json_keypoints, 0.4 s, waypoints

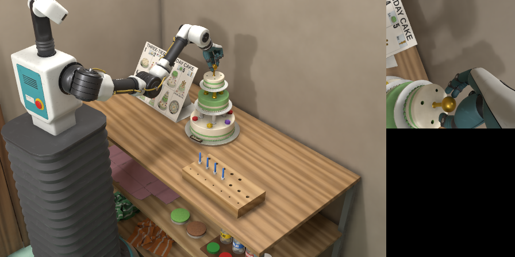R 693 -262 360, 8 -26 -96, 94 34 -1, 37, tips 15 21 124, 24 73 125, 6 73 125, -10 40 66, -21 39 59. Base. Camera -1005 -1460 1443, 65 50 -57, 61 -79 0
{"arm": {"points": [683.5, -230.8, 475.8, 666.6, -271.6, 360.6, 720.3, -252.5, 360.1], "thumb": [14.9, 20.8, 124.2], "index": [23.9, 72.5, 125.2], "middle": [6.0, 73.1, 125.1], "ring": [-9.6, 40.3, 65.8], "little": [-21.0, 38.6, 59.2]}, "base": [0.0, 0.0, 0.000]}

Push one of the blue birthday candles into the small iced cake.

{"arm": {"points": [679.5, -230.5, 501.6, 667.2, -269.8, 386.4, 711.8, -253.9, 386.0], "thumb": [14.9, 25.8, 124.2], "index": [23.9, 68.5, 125.2], "middle": [6.0, 68.1, 125.1], "ring": [-9.6, 40.3, 66.0], "little": [-21.2, 38.8, 58.8]}, "base": [-0.2, -0.1, 0.000]}
